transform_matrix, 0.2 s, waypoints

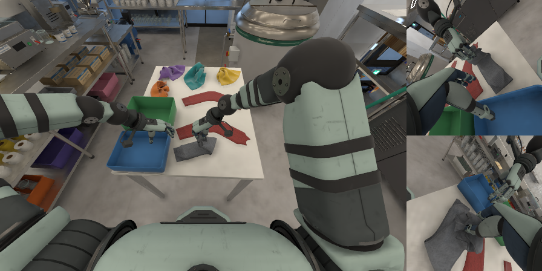R 452 12 907, 0 -1 -100, -6 100 -1, 1, tips 15 34 106, 17 49 107, 2 47 105, -11 40 102. L 434 174 930, -1 1 -100, -39 92 1, 78, tips 12 7 104, 17 -82 106, 3 -86 105, -11 -86 103. Base. Head 0 56. Camera 126 1 1412, 56 0 -83, 0 -100 0
right matrix: -0.998 -0.062 -0.004 0.452 -0.062 0.998 -0.005 0.012 0.005 -0.005 -1.000 0.907; gripper: 0.001; thumb: 0.015 0.034 0.106; index: 0.017 0.049 0.107; middle: 0.002 0.047 0.105; ring: -0.011 0.040 0.102
left matrix: -0.920 -0.392 -0.010 0.434 -0.392 0.920 0.011 0.174 0.004 0.014 -1.000 0.930; gripper: 0.078; thumb: 0.012 0.007 0.104; index: 0.017 -0.082 0.106; middle: 0.003 -0.086 0.105; ring: -0.011 -0.086 0.103
base: 0.000 0.000 0.000
head: 0.000 0.978

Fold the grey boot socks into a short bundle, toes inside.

right matrix: -0.992 -0.124 -0.004 0.450 -0.124 0.992 -0.007 0.031 0.005 -0.006 -1.000 0.895; gripper: 0.000; thumb: 0.019 0.073 0.081; index: 0.016 0.022 0.094; middle: 0.004 0.035 0.099
left matrix: -0.920 -0.392 -0.009 0.434 -0.392 0.920 0.012 0.174 0.004 0.014 -1.000 0.930; index: 0.017 -0.085 0.105; middle: 0.003 -0.085 0.105; ring: -0.011 -0.087 0.103
